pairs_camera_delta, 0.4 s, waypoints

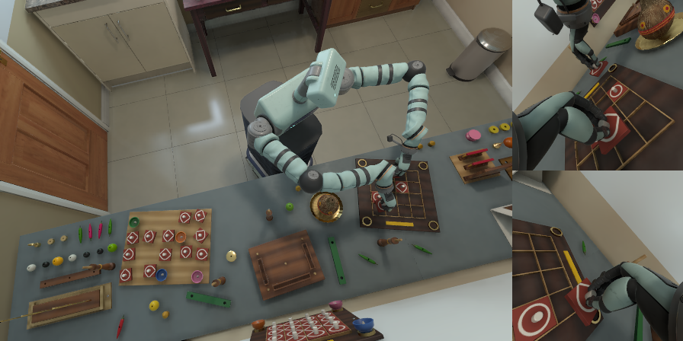R 556 147 1053, 12 37 92, 36 85 -39, 4, tips 12 32 105, 21 50 106, 6 47 105. L 643 0 1120, 6 38 92, 6 -92 38, 5, tips 14 -31 104, 20 -50 105, 6 -47 105. Base. Camera 1182, -7 -35 -94

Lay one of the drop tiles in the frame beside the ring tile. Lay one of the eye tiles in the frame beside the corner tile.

R: position x=+15 y=+18 z=+37 rotation rx=+0.9 ry=+6.7 rz=+13.7 grip=-4 thumb thumb_x=+2 thumb_y=+9 thumb_z=-3 index index_x=-2 index_y=-9 index_z=-3 middle middle_x=+0 middle_y=-1 middle_z=+0 | L: position x=+5 y=+9 z=+36 rotation rx=+0.0 ry=+0.1 rz=+0.5 grip=-5 thumb thumb_x=+0 thumb_y=-7 thumb_z=-2 index index_x=-1 index_y=+6 index_z=-2 middle middle_x=+0 middle_y=+2 middle_z=-1 | base forward=+0 left=+0 turn_left=+0.0
